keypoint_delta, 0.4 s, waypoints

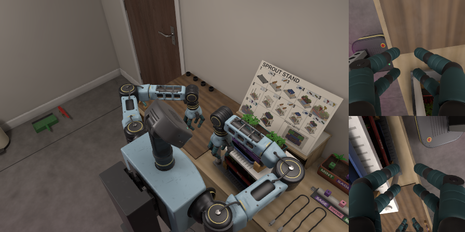R 109 966 738, 1 100 0, -94 1 -34, 20, tips 18 -18 131, 19 18 131, -19 18 131, -19 -18 131. L 1 1062 1005, 0 100 0, 89 0 46, 20, tips 19 18 131, 19 -18 131, -19 -18 131, -19 18 131. Base. Camera 1254, -7 70 71, 100 10 0

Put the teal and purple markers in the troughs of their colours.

R497507500493500501505499495t500500500i500500500m500500500r500500500 L500500500504500502496500498t500500500i500500500m500500499r500500500 B500500500
